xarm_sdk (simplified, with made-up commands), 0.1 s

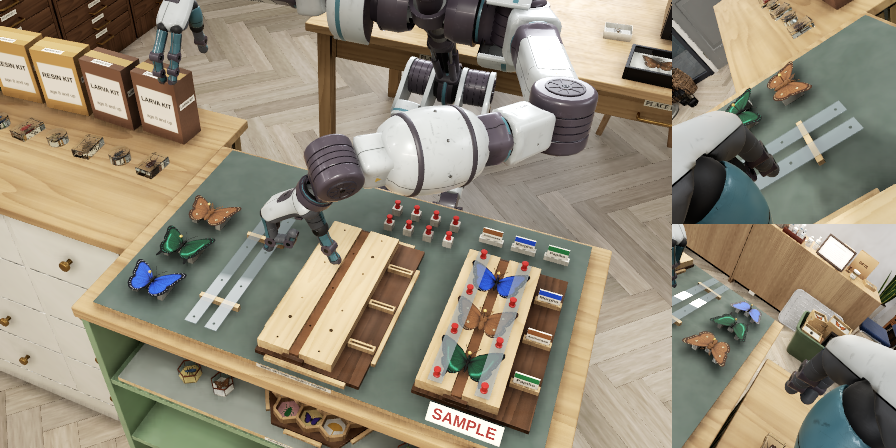R 540 -428 233, 0 0 -100, 100 0 0, 119, tips 21 -14 152, 30 130 154, 6 130 155. L 846 -26 82, -2 14 -99, 1 99 14, 83, tips 21 14 152, 22 -124 154, 8 -54 94. Base. Camera 1681 392 988, -69 -28 -67, -38 93 0
right.set_servo_cartesian([540.4, -428.3, 233.1, 180.0, 0.0, 90.0])
right.set_gripper_position(850)
right.move_thumb(21.3, -13.6, 151.9)
right.move_index(29.9, 129.6, 153.6)
right.move_middle(5.8, 130.3, 154.5)
left.set_servo_cartesian([845.8, -25.8, 81.7, 172.0, -1.4, 179.4])
left.set_gripper_position(591)
left.move_thumb(20.9, 13.8, 151.8)
left.move_index(22.2, -124.3, 154.5)
left.move_middle(8.3, -54.4, 93.9)
base.move(0.0, 0.0, 0.0)

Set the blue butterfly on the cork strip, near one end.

right.move_thumb(21.2, -13.5, 151.9)
right.move_index(30.0, 129.5, 153.6)
left.set_servo_cartesian([847.6, -29.0, 82.7, 172.2, -1.3, 180.1])
left.set_gripper_position(582)
left.move_thumb(21.0, 10.0, 152.2)
left.move_index(21.4, -124.8, 153.4)
left.move_middle(8.4, -54.2, 93.7)
base.move(0.1, 0.0, 0.0)
